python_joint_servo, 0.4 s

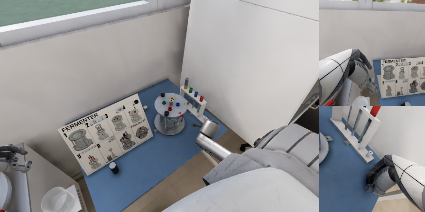R joints -13 31 -8 87 -10 -63 87, 382 -584 778, 0 0 -100, 36 -93 0, 22, tips 15 29 135, 26 67 136, 6 67 136, -11 44 71. L joints 50 80 -85 134 4 -41 132, 538 203 1123, 12 -56 -82, -98 -21 0, 18, tips 16 -27 122, 18 -75 123, 7 -47 80, -11 -43 71. Torso joints 921. Base. Head -34 48. Camera 119 -44 1618, 55 -37 -74, -56 -83 0
right.servo_j([-0.232, 0.533, -0.137, 1.510, -0.173, -1.091, 1.511])
right.gripper.move(0.022)
right.move_thumb(0.015, 0.029, 0.135)
right.move_index(0.026, 0.067, 0.136)
right.move_middle(0.006, 0.067, 0.136)
right.move_ring(-0.011, 0.044, 0.071)
left.servo_j([0.873, 1.395, -1.490, 2.340, 0.068, -0.723, 2.307])
left.gripper.move(0.018)
left.move_thumb(0.016, -0.027, 0.122)
left.move_index(0.018, -0.075, 0.123)
left.move_middle(0.007, -0.047, 0.080)
left.move_ring(-0.011, -0.043, 0.071)
torso.move(0.921)
base.move(0.000, 0.000, 0.000)
head.move(-0.592, 0.838)

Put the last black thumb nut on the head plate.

right.servo_j([-0.258, 0.557, -0.109, 1.628, -0.136, -1.178, 1.472])
right.gripper.move(0.004)
right.move_thumb(0.017, 0.046, 0.130)
right.move_index(0.025, 0.058, 0.134)
right.move_middle(0.006, 0.063, 0.133)
right.move_ring(-0.011, 0.044, 0.068)
left.servo_j([0.872, 1.395, -1.490, 2.340, 0.067, -0.723, 2.308])
left.gripper.move(0.017)
left.move_ring(-0.011, -0.044, 0.071)
head.move(-0.591, 0.838)
